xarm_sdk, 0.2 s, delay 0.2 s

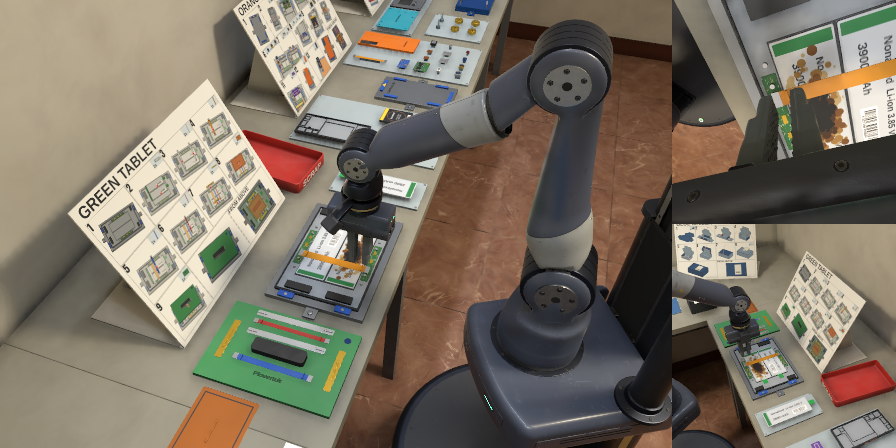R 355 -165 846, 0 1 -100, 86 -51 0, 13. Camera 541 625 1673, -13 -72 -68, -98 18 0
arm.set_servo_cartesian([354.6, -164.6, 846.2, -179.8, -0.4, 59.2])
arm.set_gripper_position(101)

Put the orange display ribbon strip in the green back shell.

arm.set_servo_cartesian([347.0, -176.9, 844.7, -179.8, 0.1, 59.3])
